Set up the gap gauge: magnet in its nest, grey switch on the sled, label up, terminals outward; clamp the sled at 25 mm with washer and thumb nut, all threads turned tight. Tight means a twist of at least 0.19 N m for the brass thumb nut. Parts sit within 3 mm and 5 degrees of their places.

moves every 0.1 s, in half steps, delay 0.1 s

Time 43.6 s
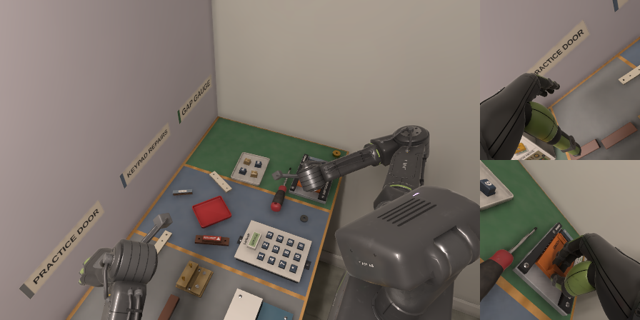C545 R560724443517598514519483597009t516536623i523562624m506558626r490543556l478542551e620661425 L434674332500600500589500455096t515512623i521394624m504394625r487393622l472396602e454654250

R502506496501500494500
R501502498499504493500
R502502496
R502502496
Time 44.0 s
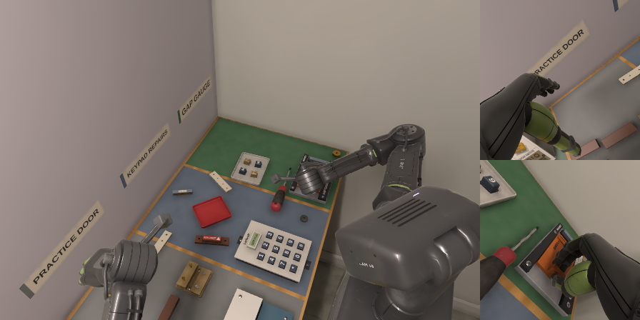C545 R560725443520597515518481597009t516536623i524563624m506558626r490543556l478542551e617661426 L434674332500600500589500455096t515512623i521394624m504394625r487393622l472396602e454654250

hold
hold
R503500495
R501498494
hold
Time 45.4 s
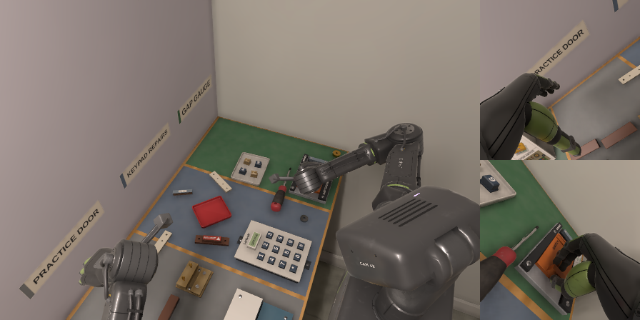C545 R559724443521597514519482596018t516532623i524567624m506563626r490543556l478542551e616661427 L434674332500600500589500455096t515512623i521394624m504394625r487393622l472396602e454654250

R503472499488498518500t500497501i500498501l501498505
R505474498486498522500m500499500r500497504l501499504e553520465
R504476500486498522500r500498504
R502482501489498517500r500499504
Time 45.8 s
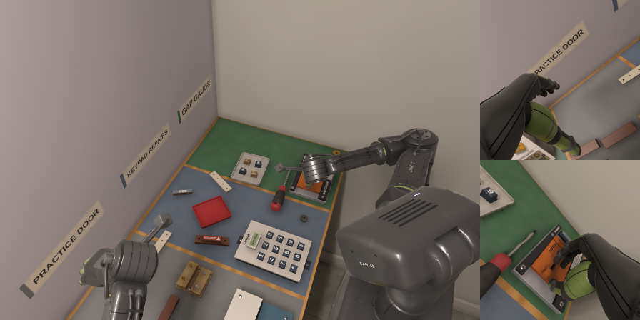C545 R559718443510599507519491598026t515526624i524568625m506568625r490541561l479539557e625663421 L435674332500600500589500455096t515512623i521394624m504394625r487393622l472396602e454654250

R503488499492500511500l500500502
Rr500500502l500500501
R501496498
hold
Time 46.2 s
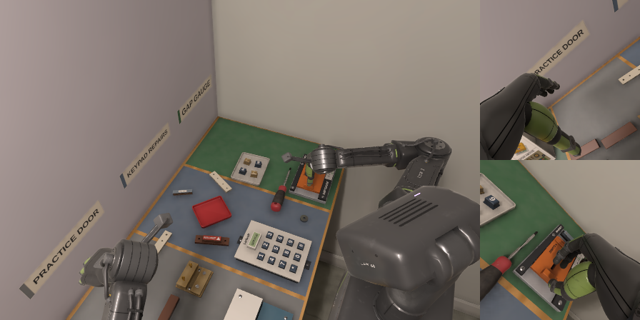C545 R559716443500600500519500598026t515526625i524567625m506568625r490540565l479539559e631665417 L434674332500600500589500455096t515512623i521394624m504394625r487393622l472396602e454654250

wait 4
R501498498
hold
hold
hold
Rt500496501i500506502m500496498
Rt500484502i498518503m499484486
Rt500471501i495529501m499479470
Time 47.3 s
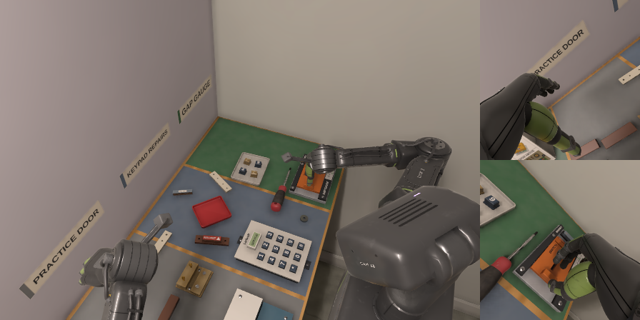C545 R559716443500600500519500598029t515524625i524571627m506565624r490540566l479539559e631665417 L434674332500600500589500455096t515512623i521394624m504394625r487393622l472396602e454654250

Rt500468498i495531497m500482459
Rt500477496i494520495m501492465
Rt500488497m501497483
Rm501499494
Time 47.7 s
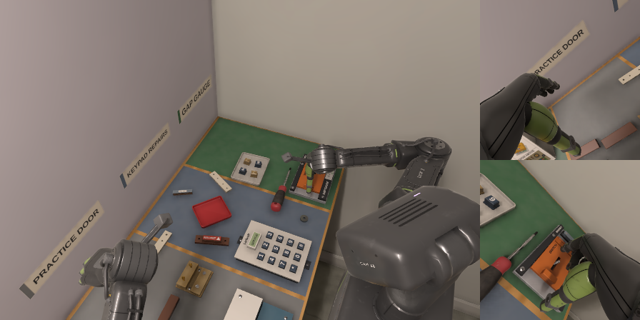C545 R559716443500600500519500598067t515491624i517602625m506544579r490540566l479539559e631665417 L434674332500600500589500455096t515512623i521394624m504394625r487393622l472396602e454654250

Rm500500497
hold
R499496497t500505501i499495500
R493486496t500511501i499489500
R481474497500498500500t500515501
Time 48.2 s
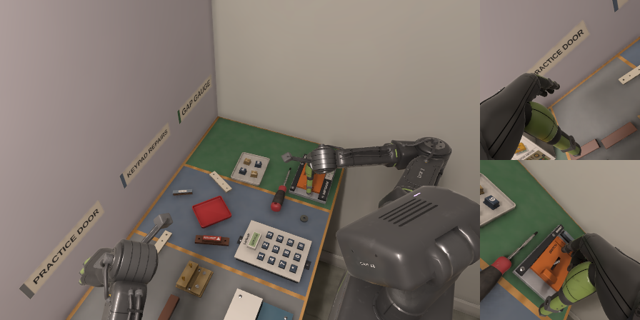C545 R559716443500600500519500598067t515489623i516600626m506543575r490540566l479539559e631665417 L434674332500600500589500455096t515512623i521394624m504394625r487393622l472396602e454654250

R454470496500496500500t500513500
R428474495500494500500t500512500i500492499
R405482495500494500500t500513500i500488500
R397490493500494500500t500513500i500488500
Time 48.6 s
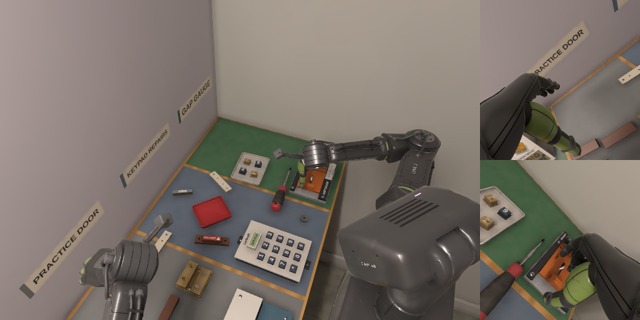C545 R550711442500600500517500599045t515506624i515589625m506543575r490540566l479539559e622662424 L435674332500600500589500455096t515512623i521394624m504394625r487393622l472396602e454654250

R396494492500492500500t500511500i500488500
R397496493500492500500t500509500i500495500
R396498494499492502500t500501500i500495500e395470518
R396498494501492503500t500502500i500496500e395470509
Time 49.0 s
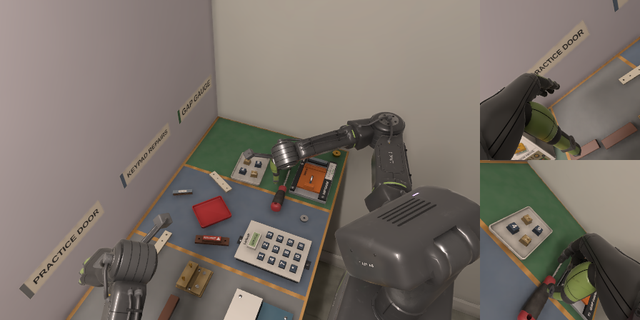C545 R527710442501600500512500599024t515520624i515574625m506543574r490540566l479539559e599654432 L434675332500600500589500455096t515512623i521394624m504394625r487393622l472396602e454654250

R396496492502492501500t500499500i500498500
R396496492502494501500t500506499i500494499m500500499r500500499l500500499
R396498494500494500500t500502500i500498500m500501500r500501500l501500500
R396498494499492502500t501507499i501492499m500500498r500500499l500500499
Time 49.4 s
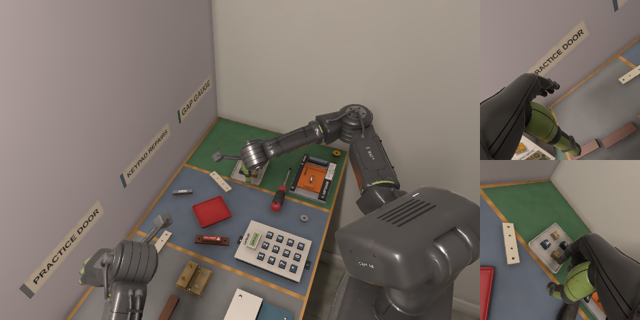C545 R505710441501600500506500600021t515521624i515571625m506543574r490540566l478539559e576649433 L434674332500600500589500455096t515512623i521394624m504394625r487393622l472396602e454654250

R397498493501492503500t500502500i500498500m500500501r500500501l501500500
R397496493502492501500t500499500i500502500m500500501e404498471
R396498494502492501500l500500501e405500465
R396502494502492501500e406506459
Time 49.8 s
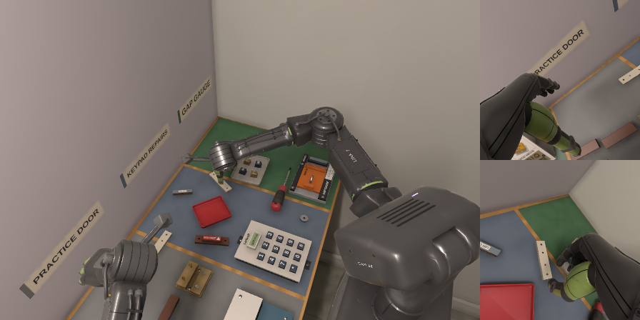C545 R482710440501600500501500600015t515525624i516567625m506543574r490540566l479539559e556649429 L434674332500600500589500455096t515512623i521394624m504394625r487393622l472396602e454654250

R399512493502492501500e407516453
R403520495501494503500i499500500e415522447
R418536497499494502500e424532448
R436548497
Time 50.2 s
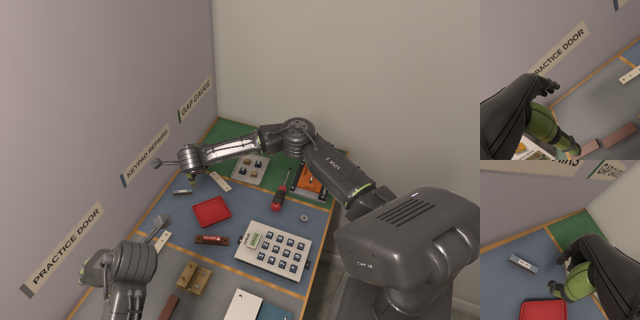C545 R459713439501600500495500600019t515523624i515570625m506544574r490540566l478539560e536651419 L434675332500600500589500455096t515512623i521394624m504394625r487393622l472396602e454654249

R462548498502496501500
R487538500
R502518501
R504504500
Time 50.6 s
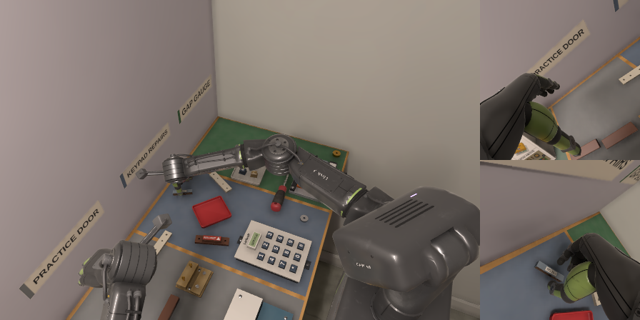C545 R449722439501600500493500600019t515523624i515570625m506544574r490540566l478539560e527658412 L434675332500600500589500455096t515512623i521394624m504394625r487393622l472396602e454654250

hold
hold
hold
hold
hold
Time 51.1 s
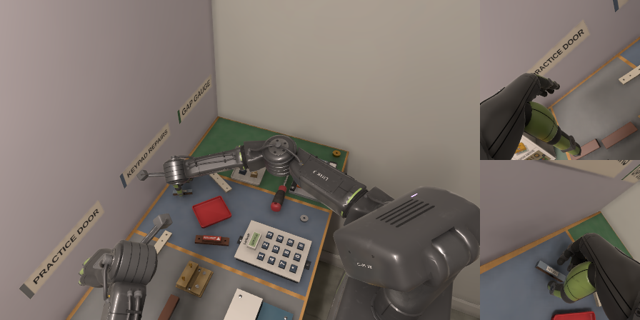C545 R450723439500600500493500600019t515523624i515570625m506544574r490540566l478539560e527659412 L434674332500600500589500455096t515512623i521394624m504394625r487393622l472396602e454654249

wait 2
R502512505
R501528512500498500500
R502534508
R502528501
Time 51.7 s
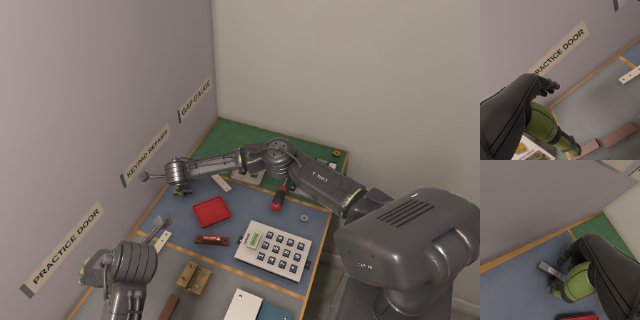C545 R450727441501600500492500600019t515523624i515570625m506544574r490540566l478539560e527661411 L434674332500600500589500455096t515512623i521394624m504394625r487393622l472396602e454654250

R503516499
R503504499
hold
hold
R503494499t500504500i500496500
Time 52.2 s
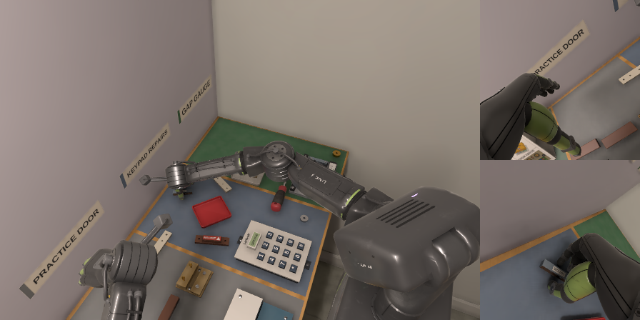C545 R450730441500600500492500600019t515523624i515570625m506544574r490540566l478539560e527663411 L434674332500600500589500455096t515512623i521394624m504394625r487393622l472396602e454654250

R503490499
Rt500504500i500496500
Rt500503500i500496500
Rt500503500i500496500
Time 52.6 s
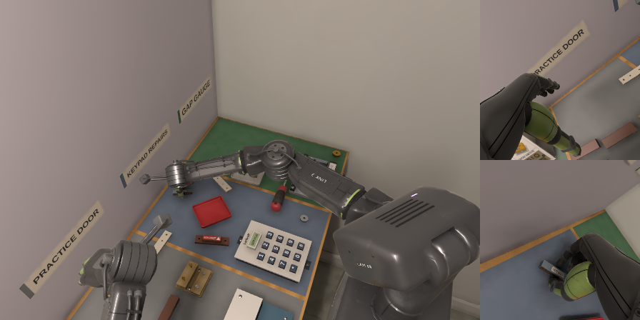C545 R450730441500600500492500600013t515527624i515566625m506544574r490540566l478539560e527663411 L434674332500600500589500455096t515512623i521394624m504394625r487393622l472396602e454654250

Rt499503500i500495500
R503498499t499503500i500495500
Rt500503500i501495500
Rt500503500i500495500
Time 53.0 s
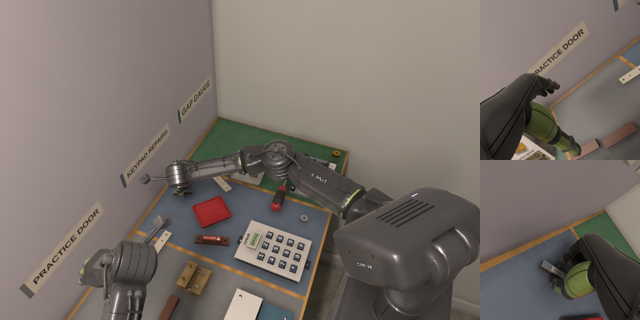C545 R450730441500600500492500600006t515531624i515561625m506544574r490540566l478539560e527663411 L434674332500600500589500455096t515512623i521394624m504394625r487393622l472396602e454654250

R503498499t500498500i500495500
Ri500495500
Rt500503499i500497499r500500499
Rt501509498i501494497m500500498r500500498l501500498
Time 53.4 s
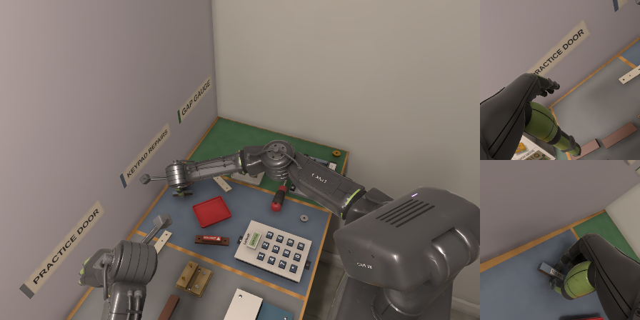C545 R450730441500600500492500600005t515529624i516556626m506544574r490540566l478539560e527663411 L434674332500600500589500455096t515512623i521394624m504394625r487393622l472396602e454654250

Rt502513497i502491496m500500497r500500497
Rt501511497m500500497r500500497l501500497
Ri502490496m500500497r500500497
Rm500500497r500500497l501500497
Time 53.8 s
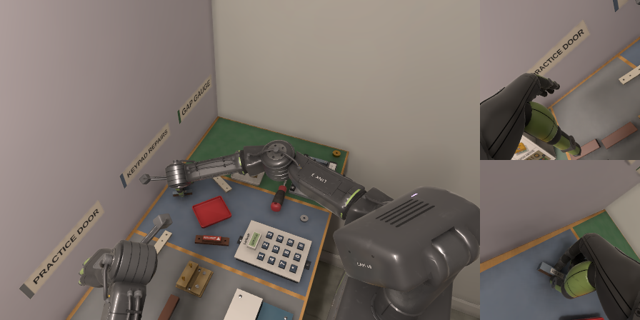C545 R450730441501600500492500600002t515532624i517556625m506544572r490540563l479539557e527663411 L434674332500600500589500455096t515512623i521394624m504394625r487393622l472396602e454654250

R503496499m500500497r500500497
R503486499
R504472500m500500497r500501497l500500498
R511448501e509470512
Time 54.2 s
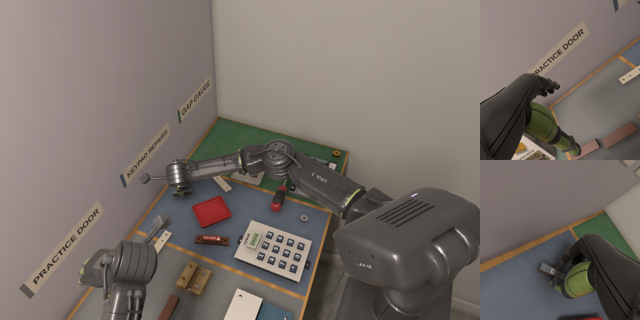C545 R450728441500600500492500600002t515532624i517555625m506544568r490540560l479539555e527662411 L434674332500600500589500455096t515512623i521394624m504394625r487393622l472396602e454654250

R523430503500502500500e522458519
R547426509500506500500i501491497m500500497r500501498l500501498e539456532
R572436514500510500500e560460544
R590452519500512500500e572468548
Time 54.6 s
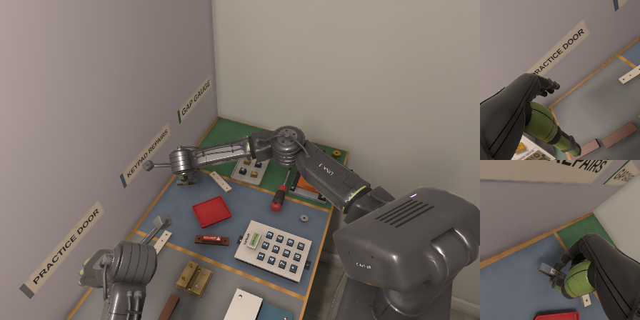C545 R457715442500600501495500600002t515532624i517556625m506544565r490541557l479540552e533654416 L434675332501600500589500455096t515512623i521394624m504394625r487393622l472396602e454654249

R601474523500512500500m500501498r499501499l500501499e579480547
R606490523498514499500e584490543
R606496523498514499500
R604498522498514499500
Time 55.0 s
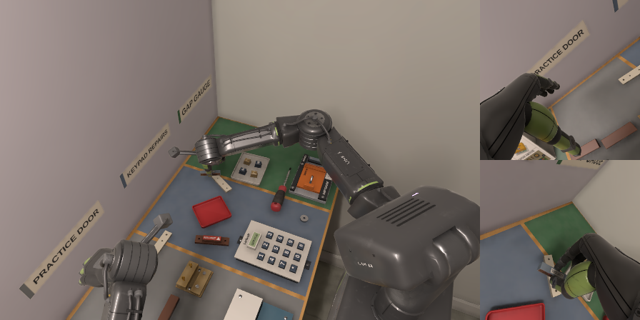C545 R478710447500600500504500600003t515533624i516556625m506545563r490542556l478541551e550649427 L434674332500600500589500455096t515512623i521394624m504394625r487393622l472396602e454654249

R605498520500514500500
R605498520501514498500
R605498520499514497500
R604496522498514499500e587502508
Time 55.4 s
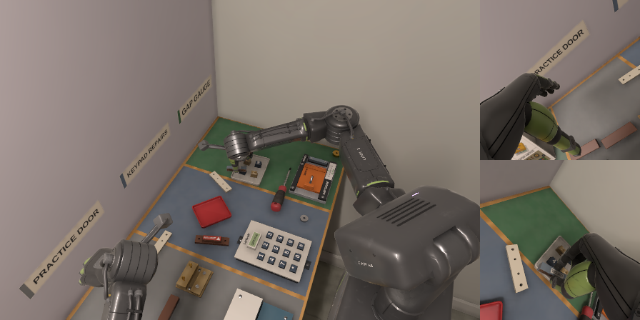C545 R500710452500600500514500599003t515533624i516556625m506545563r490542556l478541551e570650433 L434674332500600500589500455096t515512623i521394624m504394625r487393622l472396602e454654249

R604496522500514500500
R605498520501514498500
R605498520501514498500
R602496521500512500500
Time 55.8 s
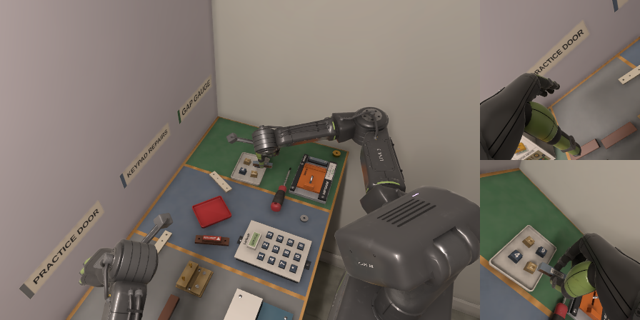C545 R523710457500600500525500597003t515533624i516556625m506545563r490542556l478541551e590652433 L435674332500600500589500455096t515512623i521394624m504394625r487393622l472396602e454654250

R602496521500512500500
R603498519501514498500
R603498519499514497500
R602502521500514500500
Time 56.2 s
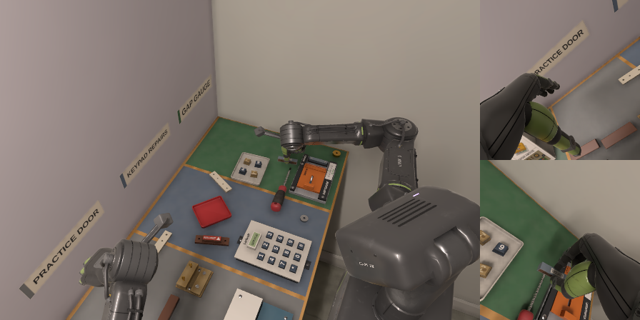C545 R545710461500600500534500594003t515533624i516556625m506545563r490542556l478541551e610658429 L435674332500600500589500455096t515512623i521394624m504394625r487393622l472396602e454654250

R601510520500514500500
R593522518501512498500t502510497r500501499
R581532514501510498500e551522464
R554536509500508500500e535520473
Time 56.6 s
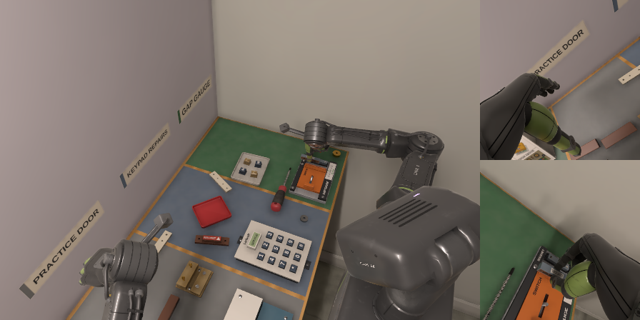C545 R566714466500600500543500590003t515533624i516556625m506545563r490542556l478541551e626663421 L435674332500600500589500455096t515512623i521394624m504394625r487393622l472396602e454654250

R526532503
R507518499
hold
hold
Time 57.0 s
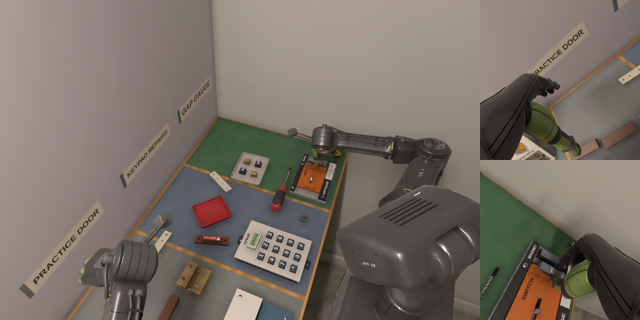C545 R571720467500600500545500589003t515533624i516556625m506545563r490543556l478541551e631666417 L434674332500600500589500455096t515512623i521394624m504394625r487393622l472396602e454654249

hold
hold
hold
R499496497
hold
R499496497
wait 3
R498500495
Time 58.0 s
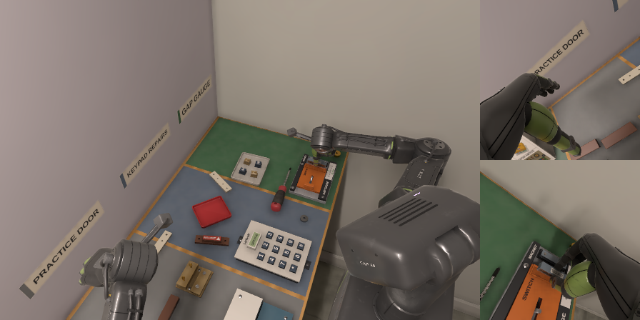C545 R571720467500600500545500589003t515533624i516556625m506545563r490543556l478541551e631666417 L434674332500600500589500455096t515512623i521394624m504394625r487393622l472396602e454654250

R495502493500498500500
R492504494502496501500
R492504494
R493506492500498500500
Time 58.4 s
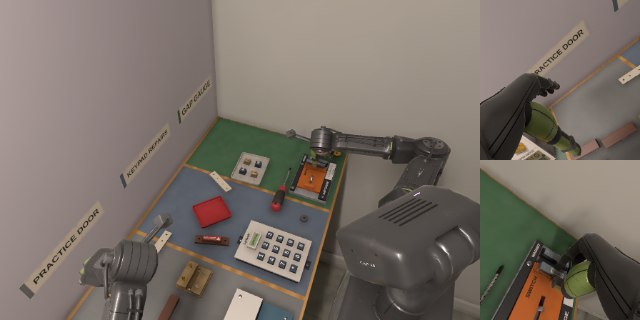C545 R569721466500600500543500590003t515533624i516556625m506545563r490543556l478541551e631666418 L434674332500600500589500455096t515512623i521394624m504394625r487393622l472396602e454654250

R497506496
R503506499
R504508500
R505508498
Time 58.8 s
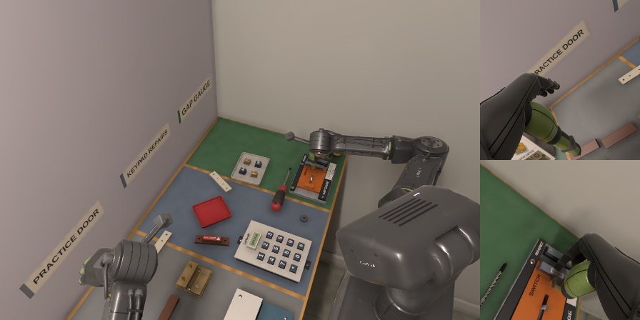C545 R569723466500600500543500590003t515533624i516556625m506545563r490543556l478541551e630665418 L434674332500600500589500455096t515512623i521394624m504394625r487393622l472396602e454654250

R505506498
R505506498
R505508498
R499496497
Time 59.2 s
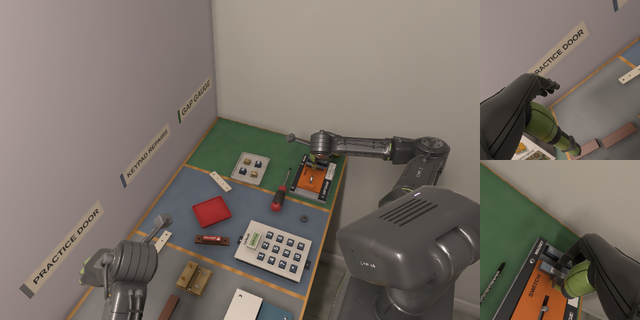C545 R569724466500600500543500590002t515533624i516556625m506545563r490543556l478541551e631665418 L434674332500600500589500455096t515512623i521394624m504394625r487393622l472396602e454654250

R499494497500500500500
hold
hold
hold
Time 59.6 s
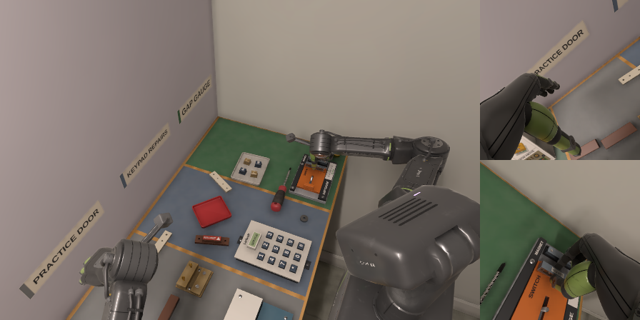C545 R569724466500600500543500590002t515533623i516556625m506545563r490543556l478541551e631665418 L434674333500600500589500455096t515512623i521394624m504394625r487393622l472396602e454654250

hold
R503496499500502500500
R504496500501504498500
R505496503
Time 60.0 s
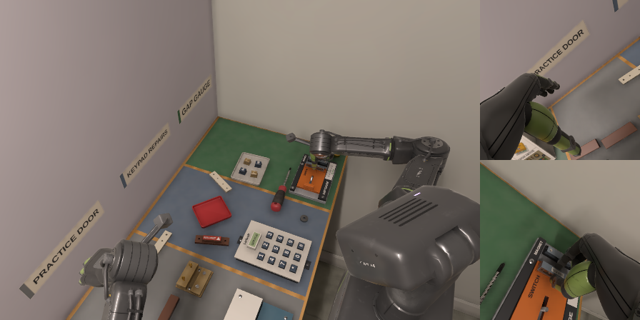C545 R570724466500600500544500590002t515533623i516556625m506545563r490543556l478541551e631665418 L434674332500600500589500455096t515512623i521394624m504394625r487393622l472396602e454654249

R505498503503502499500
R505500496512502495500
R504500488522500489500
R502500488523500487500
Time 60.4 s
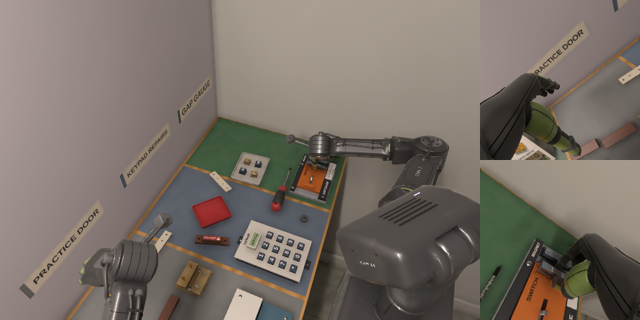C545 R571724467503600506545493589002t515533623i516556625m506545563r490543556l478541551e630665418 L434674332500600500589500455096t515512623i521394624m504394625r487393622l472396602e454654250

R501500489517500489500
R499502493507500490500
R499502497502500492500
R501502498
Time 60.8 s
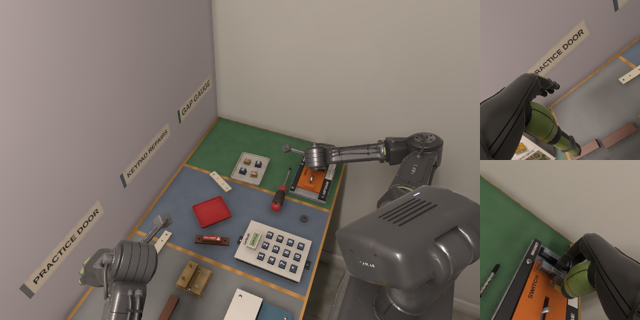C545 R571725466511598516544480588002t516534623i516556625m506545563r490543556l478541551e627663420 L434674332500600500589500455096t515512623i521394624m504394625r487393622l472396602e454654249

R503502499499500497500
hold
hold
R502500501493500501500
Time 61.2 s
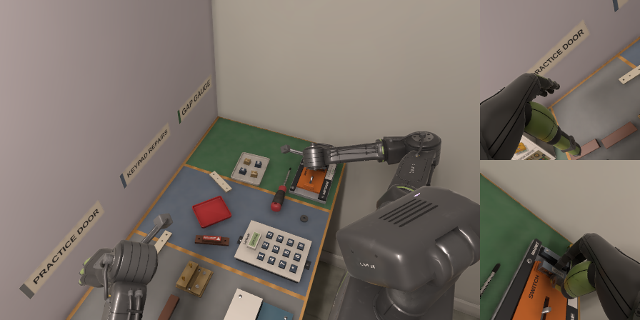C545 R571725466513598516543480588002t515534623i516556625m506545563r490543556l478541551e626663421 L434674332500600500589500455096t515512623i521394624m504394625r487393622l472396602e454654250

R501498503488498501500
R501498503484498500500
R501500503483500502500
hold
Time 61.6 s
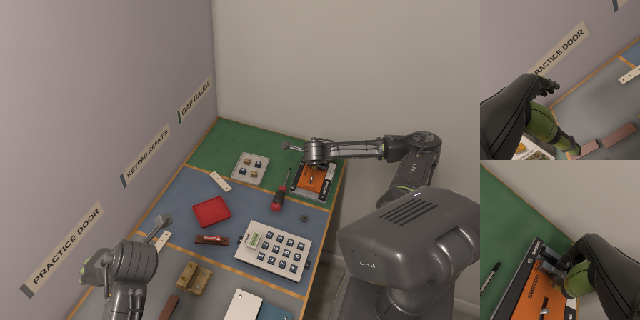C545 R571725466512599507543488590002t515534623i516556625m506545563r490543556l478541551e626663421 L434674333500600500589500455096t515512623i521394624m504394625r487393622l472396602e454654250

R501498498497500501500
R501498498
hold
Rt501506498i501492497
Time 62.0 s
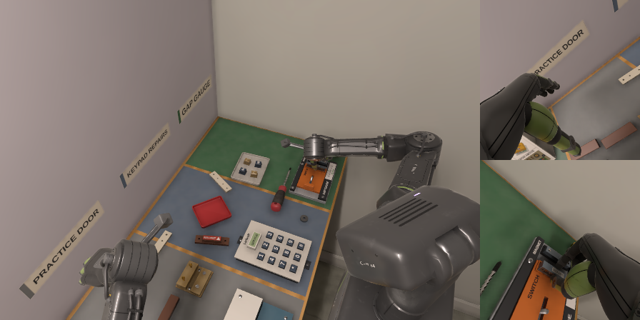C545 R571725467512599504543491590002t515534623i516556625m506545563r490543556l478541551e626663421 L434674332500600500589500455096t515512623i521394624m504394625r487393622l472396602e454654250

Rt500502499i500497499
R500496496t500499500i500501500
Rt500497500i500503500
R502494496t500495500i500505500
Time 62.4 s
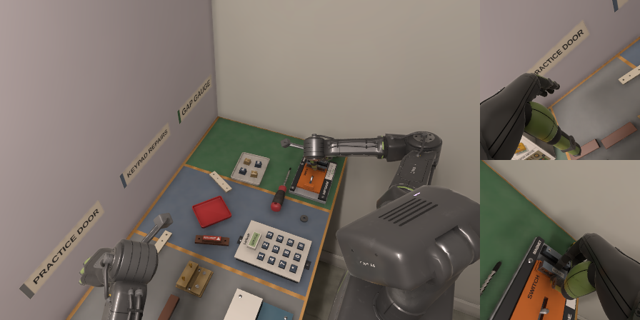C545 R570725466512599504543491590004t515532623i516558625m506545563r490543556l478541551e626663421 L434674332500600500589500455096t515512623i521394624m504394625r487393622l472396602e454654250

R501482498t500492501i499510500m500499505r500498504l500500503
R501466498501500503500t500495501m500499504r500499503l500499503
R501448498497498510500t500499501i499505500m500499508r500498507l501498506
R504436497494500515500m500500504r500499504l500499504
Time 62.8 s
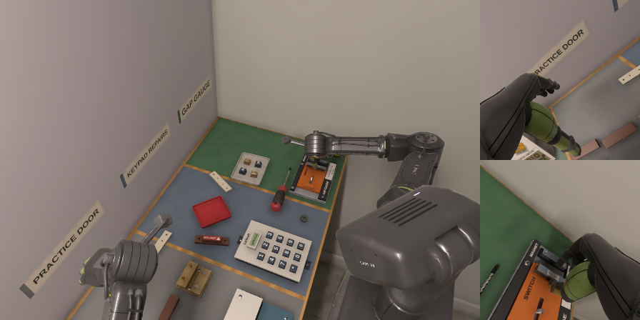C545 R570720467510599504543492590015t515525624i515567625m506544567r490541559l478541554e627663420 L434674332500600500589500455096t515512623i521394624m504394625r487393622l472396602e454654249

R505442498494500515500m500501504l500500503e517518484
R503456499496500512500m500500502r500500502l500500502
R501476498m500500502r500500502
Rt500499500m500500502r500500502
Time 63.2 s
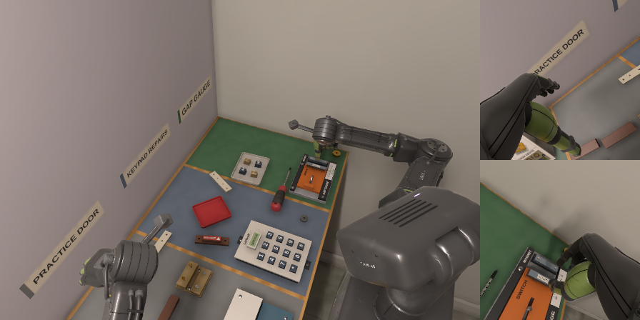C545 R571710467500600500543500590014t515527624i515567625m506544571r490540563l478540558e631666417 L435674332500600500589500455096t515512623i521394624m504394625r487393622l472396602e454654250

Rm500500502r500500502l501500501
Rr500500502
hold
Rt500496501i499506501m500500501
Rt500485502i499518502
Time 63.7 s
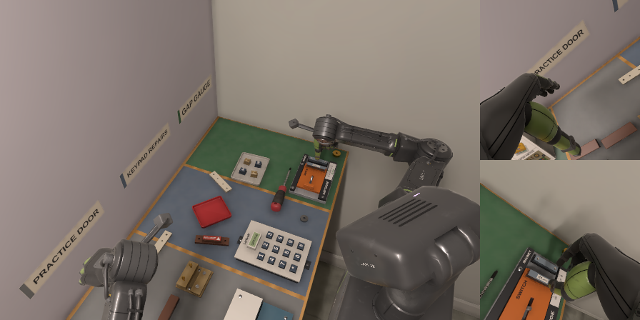C545 R571710466500600500543500590015t515526624i515568625m506544573r490540566l479540559e632666417 L434674332500600500589500455096t515512623i521394624m504394625r487393622l472396602e454654250

Rt500472501i500527501
Rt501468498i501528498
Rt501476496i501521496
hold
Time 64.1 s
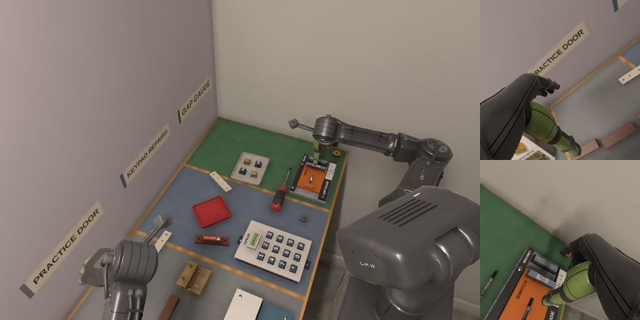C545 R571710466500600500543500590060t515496625i515598626m506544574r490540566l479540559e632666417 L434674332500600500589500455096t515512623i521394624m504394625r487393622l472396602e454654250

hold
hold
hold
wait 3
R492496489t500515502i500486502
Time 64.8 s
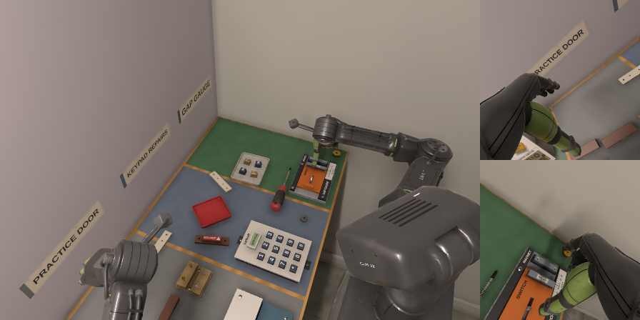C545 R571710466500600500543500590072t516488623i515606624m506544574r490540566l479540559e632666417 L434674332500600500589500455096t515512623i521394624m504394625r487393622l472396602e454654250

R483496482t500518499i500483500
R470498471t500516496i500485497
R465498463t500512489i500488487
R468498467t500511485i501489484
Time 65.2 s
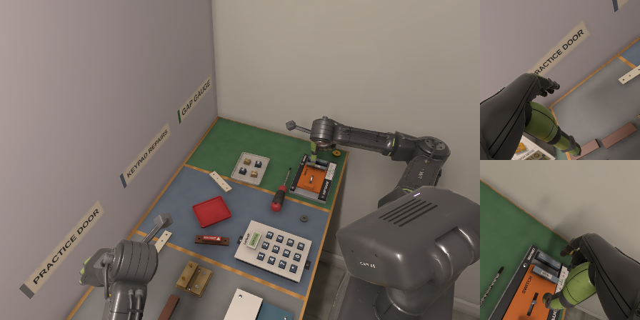C545 R567710463500600500543500590046t516505622i515589624m506544574r490540566l479540559e629665419 L435674332500600500589500455096t515512623i521394624m504394625r487393622l472396602e454654250

R477498474t501512487i501490487
R490498485t500505496i500500499
Rt500502499i500499500m500500499r500500499
Rt500503499i500498499m499500500r500500501
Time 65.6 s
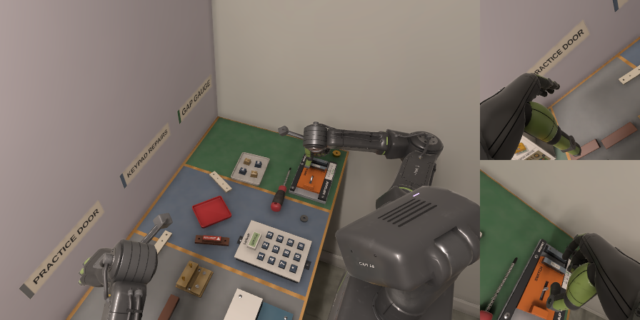C545 R562710458500600500543499590027t516518608i516577609m506544574r490540566l479540559e626664421 L434674332500600500589500455096t515512623i521394624m504394625r487393622l472396602e454654250

Rt500502498i500497497r500500501
Rt500501498i500498498m500500501r500500501
Ri500498499 B499500500
Rt500502499i501496499m500500499r500500498 B492499496
